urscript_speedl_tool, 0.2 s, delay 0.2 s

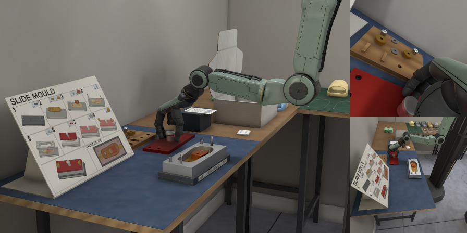R -19 514 1788, -2 100 1, -77 -2 63, 44, tips 19 25 149, 31 88 150, 9 87 150, -14 48 80. Base. Camera 545, 0 24 97, 100 0 0

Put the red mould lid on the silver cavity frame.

speedl(in_tool([0.001, -0.002, 0.003, 0.00, 0.00, 0.00]), a=5)
rq_move(190)
set_thumb([0.000, 0.015, 0.001])
set_index([0.000, -0.011, -0.001])
set_middle([0.000, -0.012, 0.000])
set_ring([0.000, 0.000, 0.000])
set_base([0.000, 0.000, 0.00])
